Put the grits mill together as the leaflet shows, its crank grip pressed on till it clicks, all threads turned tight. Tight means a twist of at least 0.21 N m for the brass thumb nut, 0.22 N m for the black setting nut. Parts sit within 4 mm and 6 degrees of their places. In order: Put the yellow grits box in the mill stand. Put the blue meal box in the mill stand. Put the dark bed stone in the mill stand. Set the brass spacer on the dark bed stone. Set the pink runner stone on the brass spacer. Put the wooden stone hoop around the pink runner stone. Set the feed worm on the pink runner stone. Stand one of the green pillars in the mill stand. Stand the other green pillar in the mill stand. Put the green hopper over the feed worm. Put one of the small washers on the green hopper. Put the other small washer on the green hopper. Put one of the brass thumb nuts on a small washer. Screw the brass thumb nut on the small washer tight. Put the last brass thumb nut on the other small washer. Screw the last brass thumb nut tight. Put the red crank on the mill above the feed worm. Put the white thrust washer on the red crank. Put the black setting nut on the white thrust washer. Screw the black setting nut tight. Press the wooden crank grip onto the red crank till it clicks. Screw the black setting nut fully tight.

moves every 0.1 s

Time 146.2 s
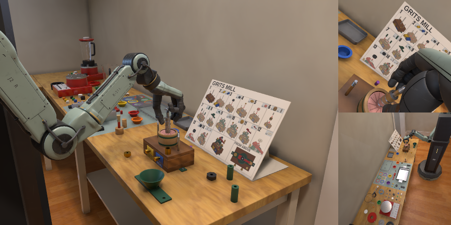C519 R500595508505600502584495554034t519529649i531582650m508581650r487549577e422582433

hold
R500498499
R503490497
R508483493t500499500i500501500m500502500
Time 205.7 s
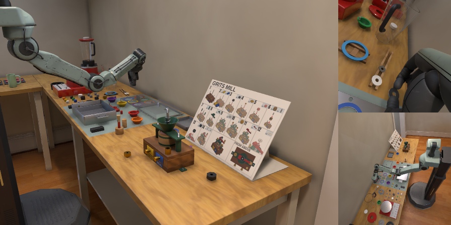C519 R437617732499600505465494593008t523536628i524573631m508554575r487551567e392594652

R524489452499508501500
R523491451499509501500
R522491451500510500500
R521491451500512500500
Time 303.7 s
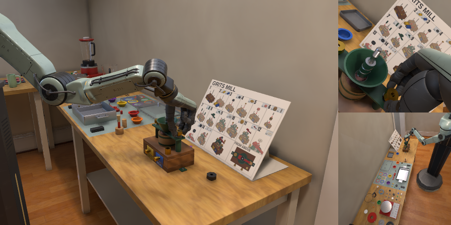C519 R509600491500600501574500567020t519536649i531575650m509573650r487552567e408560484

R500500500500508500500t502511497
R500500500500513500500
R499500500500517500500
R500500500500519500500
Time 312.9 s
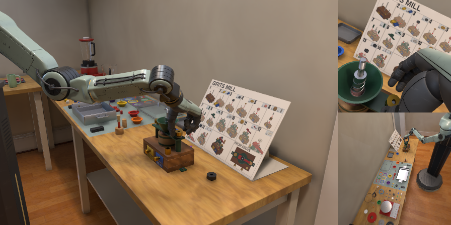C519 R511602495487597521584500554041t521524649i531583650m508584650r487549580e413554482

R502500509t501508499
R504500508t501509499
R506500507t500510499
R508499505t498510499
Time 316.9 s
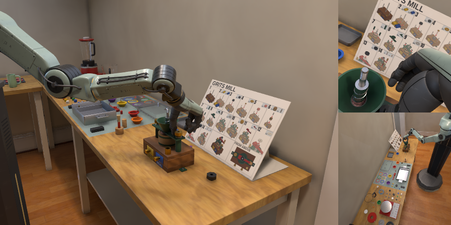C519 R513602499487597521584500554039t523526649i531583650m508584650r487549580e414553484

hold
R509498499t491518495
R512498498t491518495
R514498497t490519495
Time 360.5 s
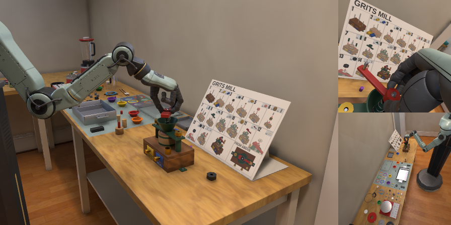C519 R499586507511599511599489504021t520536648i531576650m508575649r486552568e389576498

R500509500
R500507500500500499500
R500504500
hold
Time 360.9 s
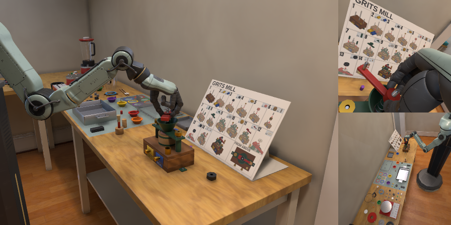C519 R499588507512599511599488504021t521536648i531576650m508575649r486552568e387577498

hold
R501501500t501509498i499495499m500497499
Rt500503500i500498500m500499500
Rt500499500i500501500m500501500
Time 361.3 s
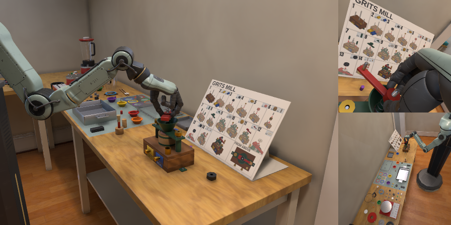C519 R499588507512599511599488504022t521535648i531576650m508576650r486552568e387577498

hold
Rt500499500m500501500
Ri500501500m500501500
Rt500498500i500503500m500503500
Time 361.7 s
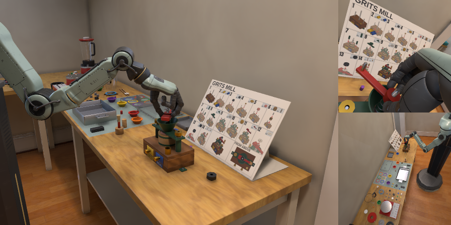C519 R499589507512599511599488504025t521533649i531578650m508577650r486552568e387577498

Rt500493500i500508500m500508500r500498503
Rt499492500r500499506
Rt499495500m500505500r500499506
Rt499499500r500499506
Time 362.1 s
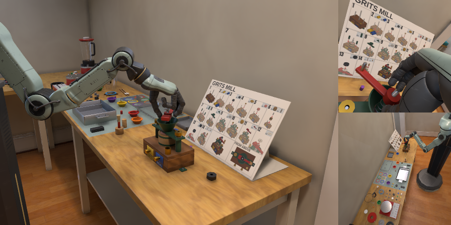C519 R499589507512599511599488504040t520526649i531585650m508585650r486550574e387577498

Rr500498505
Rr500498505
Rr500499503
R500499501500500501500
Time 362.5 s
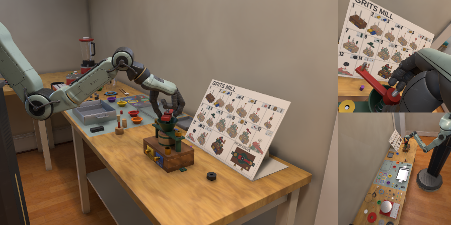C519 R499589507512599511599488504040t519526649i531585650m508585650r487548579e387577498

R502499507498500503500
R506500516495500506500
R510503528493500508500
R514504537492499508500
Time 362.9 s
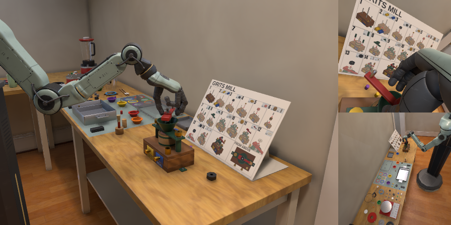C519 R502589516502600503600497504040t519527649i531585650m508585650r487548580e393574502

R516506537
R517505530498500501500
R520503516
R525501502
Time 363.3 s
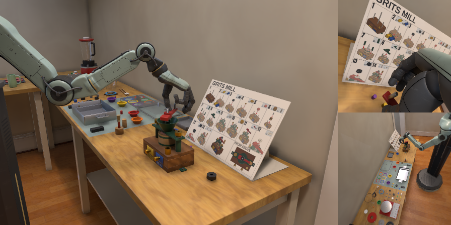C519 R510591526499600500600501505040t519526649i531585650m508585650r487548580e401568509

R526500492
R525500487
R523499483
R519499479
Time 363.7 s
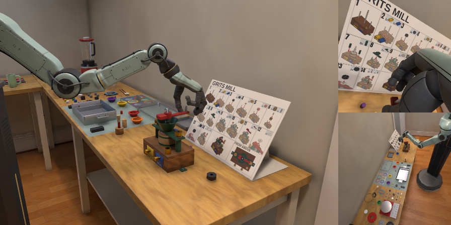C519 R521591521499600500600501505040t519526649i531585650m508585650r487548580e409560507

R515499476
R512500474
R508500473
R504499472
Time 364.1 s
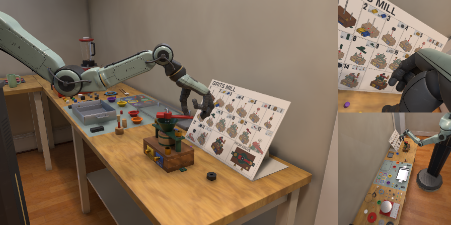C519 R526591509500600500600500505040t519526649i531585650m508585650r487548580e413557502

R498500472
R494500474
R492500477
R492499482
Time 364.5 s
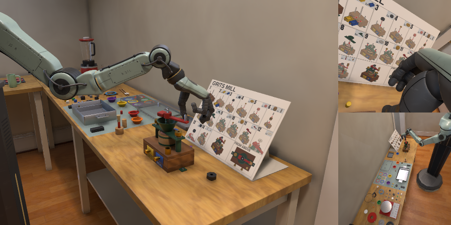C519 R523591498500600500600500505040t519526649i531585650m508585650r487548580e411558497

R494500489
R496501494
R497500496
R497499496
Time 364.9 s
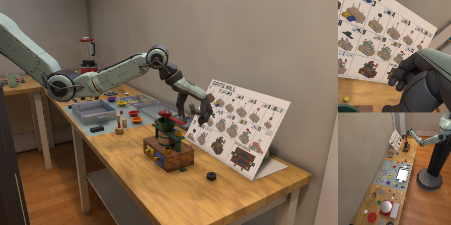C519 R522591496500600500600500505040t519527649i531585650m508585650r487548580e410560495

R497500497
hold
hold
hold
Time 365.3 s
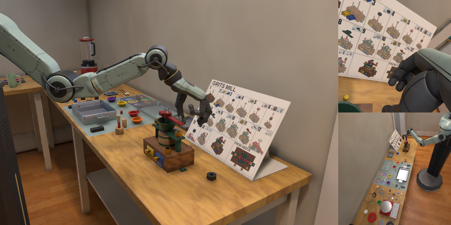C519 R521592495500600500600500505040t519527649i531585650m508585650r487548580e409560495

R504490503
R506480506t500499500i500501500m500501500
R500478516500499500500
R490484527500498500500
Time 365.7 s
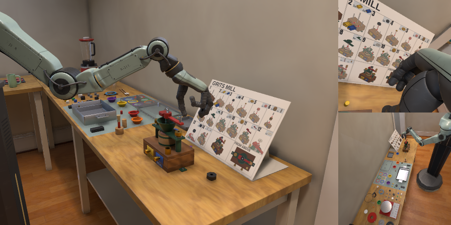C519 R522584500500600500600500506041t519526649i531586650m508586650r487548580e412558496

R483494538500497500500
R479504545500496500500
R478509547500496501500
R479510547500496501500
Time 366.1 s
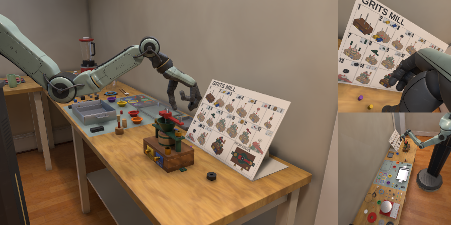C519 R512586519500600500599500511042t519526649i531586650m508586650r487548580e406564504

R479510547501496501500
R479510547500496500500
R479511547500496500500
R478512547500496500500
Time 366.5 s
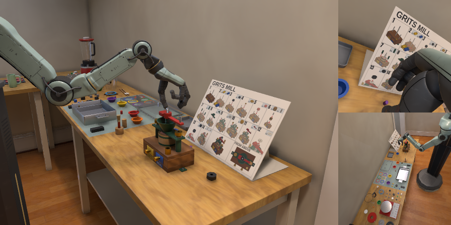C519 R503590540500600500599500517042t519526649i531586650m508586650r487548580e399569512

R479513546501496500500
R479515546501496501500
R479515545500496501500
R479516545500496500500
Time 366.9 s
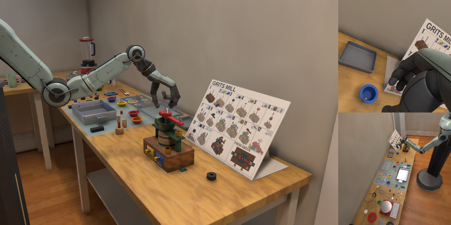C519 R493597560500600500597500523042t519526649i531586650m508586650r487548580e392572520

R480516546500496500500
R480517545501496500500
R480518544501496500500
R480517542500496500500
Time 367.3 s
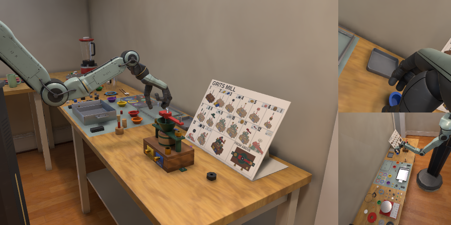C519 R484605579500600500596500528042t519526649i531586650m508586650r487548580e386574526

R483514538500497500500
R485512532501498500500
R489509524501498500500
R492506516
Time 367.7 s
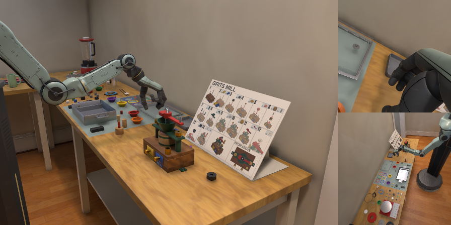C519 R478610592500600500595500532042t519526649i531586650m508586650r487548580e383574531

R496503508500499500500
hold
hold
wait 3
R501500500
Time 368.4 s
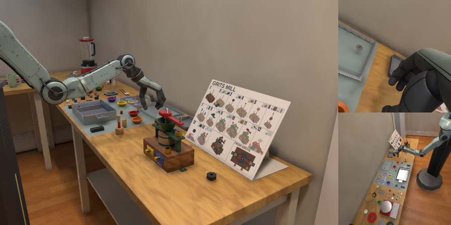C519 R478610593500600500595500532042t519526649i531586650m508586650r487548580e382574532

hold
hold
hold
B502500502
B509500511
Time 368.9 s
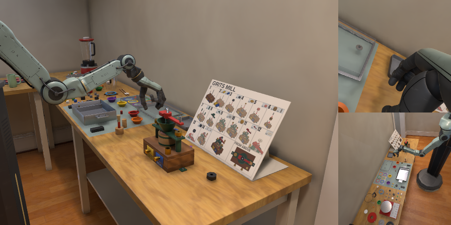C519 R478610594500600500595500532042t519526649i531586650m508586650r487548580e383574532

B519500523
R499500503 B529501536
R498501505 B537502547
B543502555
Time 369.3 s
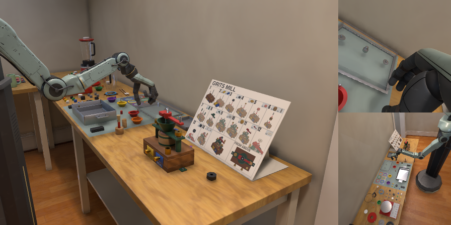C519 R464610618499600500591500541042t519526649i531586650m508586650r487548580e375574548

B547503558
B549503560
R499499500 B549503559
B547503556
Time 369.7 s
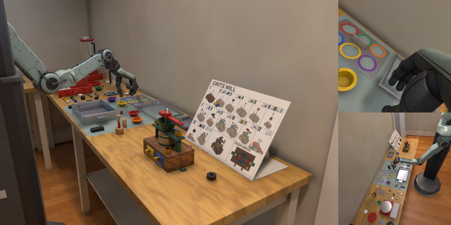C519 R433610659500600500582500557042t519526649i531586650m508586650r487548580e358574574

B543502552
B537502543
B528501534
R501499498 B519501523
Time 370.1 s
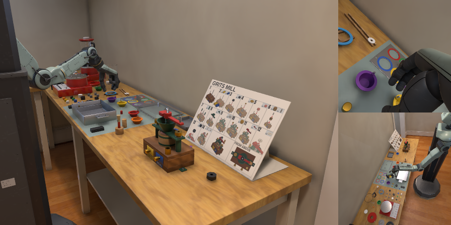C519 R403610687500600499574500568042t519526649i531586650m508586650r487548580e341574591

R502499497 B509501511
R503499497 B506501499
B511501488
B522500479
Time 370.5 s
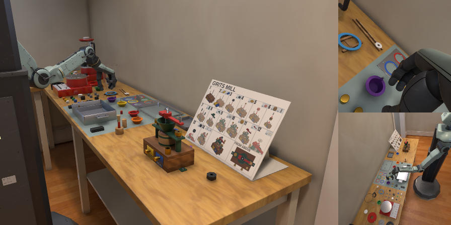C519 R401610690500600500573500568042t519526649i531586650m508586650r487548580e339574595

B533500469
R499502503 B541499462
B548499455
B553498450
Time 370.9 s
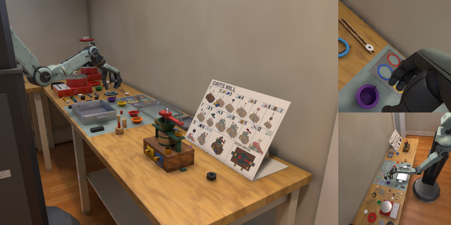C519 R408610696500600500580500560042t519526649i531586650m508586650r487548580e337574608

R501500499 B557497447
B559497446
B558497448
B555497449
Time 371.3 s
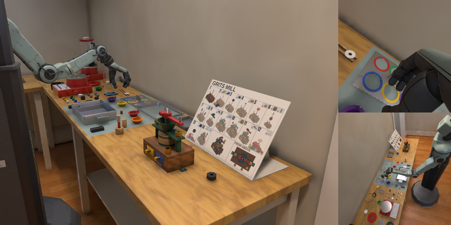C519 R422610702500600500588500547042t519526649i531586650m508586650r487548580e337574626

B551498454
B545498461
B537499467
R499499500 B527499475
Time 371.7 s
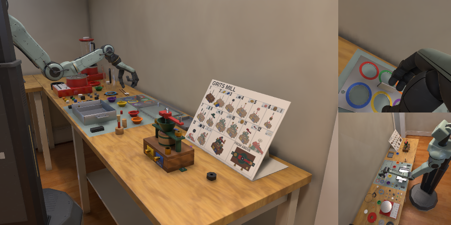C519 R433610706500600500594500535042t519526649i531586650m508586650r487548580e340574641

B517499485
R500499499 B507499494
hold
hold
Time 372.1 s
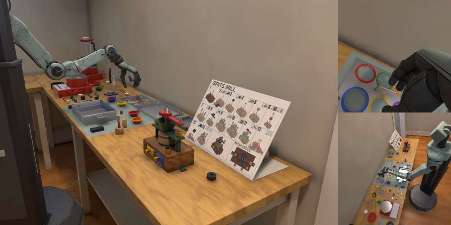C519 R436610706500600500595500533042t519526649i531586650m508586650r487548580e341574644

hold
hold
hold
hold
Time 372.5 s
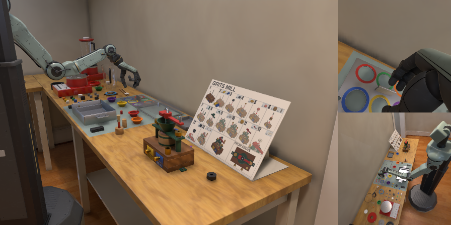C519 R435610706500600500594500533042t519526649i531586650m508586650r487548580e340574644

hold
R496502509500499500500 B500500500
R491505520
R487507531500498500500
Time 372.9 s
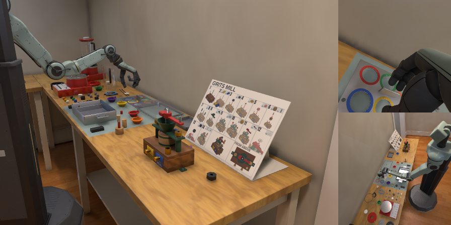C519 R434611710500600500594500534042t519526649i531586650m508586650r487548580e340574646

R484509537500497500500
R483509540500497499500
R483509540500497499500
R485507536501497500500
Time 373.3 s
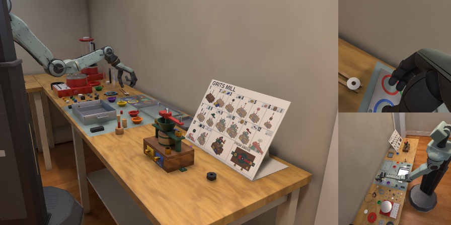C519 R426615727500600500593500538042t519526649i531586650m508586650r487548580e338571654

R487507529
R490505522501498500500
R493503515
R496501508
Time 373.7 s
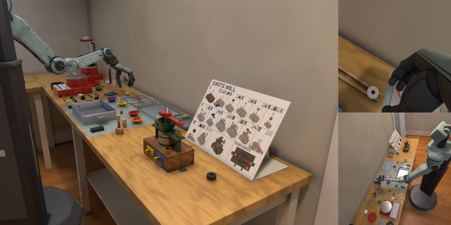C519 R422617738500600500591500540042t519526649i531586650m508586650r487548580e338569658

R499500503500500500500
hold
hold
R502510504
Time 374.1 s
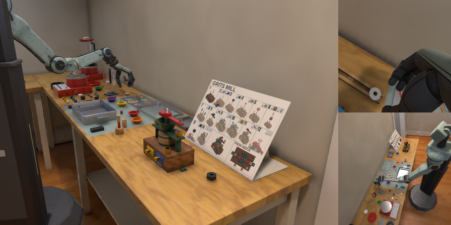C519 R421618738500600500591500540042t519526649i531586650m508586650r487548580e338568659

R503521510
R504527513
R504528513
R502524509
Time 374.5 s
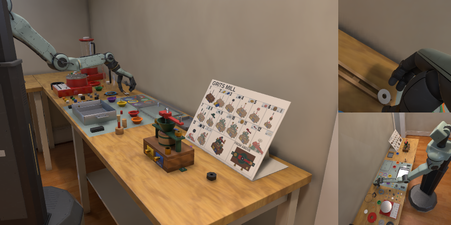C519 R423628743499600500591501540042t519526649i531586650m508586650r487548580e340564663

R500517504
R500509501
hold
hold
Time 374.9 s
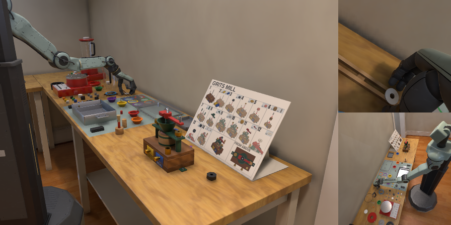C519 R423633744500600500591500540042t519526649i531586650m508586650r487548580e341563665

Rt500502500i500498500m500499500
Rt500505500i500495500m500495500
Ri500495500
Rt500504500i500495500m500495500
Rt500504500i500495500m500495500
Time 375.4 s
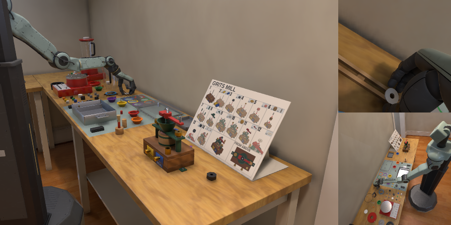C519 R423633744500600500591500540032t519531649i531581650m508581650r487548580e341563664

Rt500504500i500495500m500495500
Rt500504500i500495500m500495500
Rt500499500i500499500m500495500
Rt500503499i499499499m500499499
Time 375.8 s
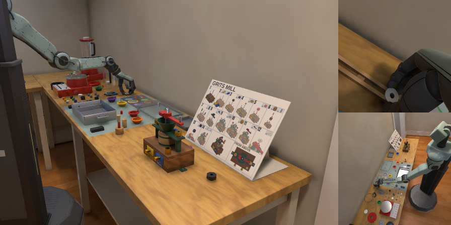C519 R423633744500600500591500540026t519532649i531577650m508576650r487548580e341563664

Rt501508498i499497499m500499499r500501497
Rr500500496
Rt500506499
Rr500500497
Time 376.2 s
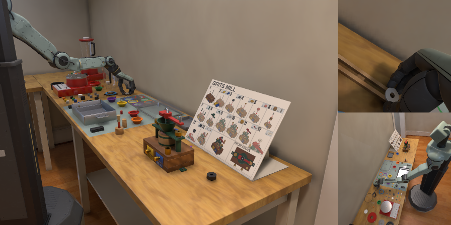C519 R423633744500600500591500540025t520534648i531577650m508577650r487548576e341563664

Rm500498499r500500497
Rr500500497
R500498499r500501497
R500488497
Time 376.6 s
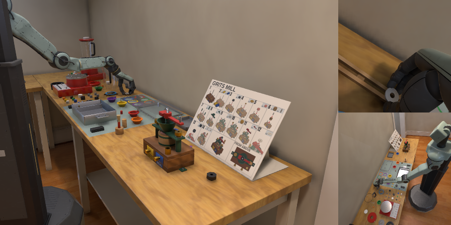C519 R423633744500600500591500540025t519533648i531577650m509577650r487549572e341563664

R501477493500499500500r500501498
R503472482t501506499i500496499m499497499r500501498
R504471470500498500500t501507499r500501498
R505471461500498500500r500501498
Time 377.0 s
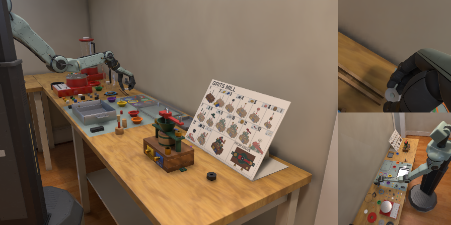C519 R424622737500600500591499542024t519534649i531577650m508576649r486550570e339568658

R506470457500498500500t500508498i499495499m500497499r500501498
R506470455500498501500
R506471455499498501500
R507471455499498500500
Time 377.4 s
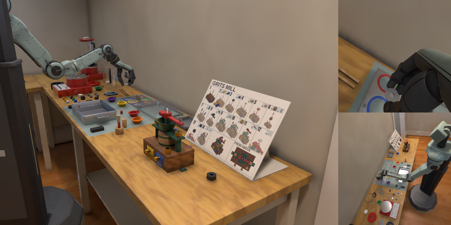C519 R427609718501600501589499545024t519534648i531577650m508577649r486551568e338574647

R507470455499498500500
R506470454499498501500
R507469454499497501500
R507470455
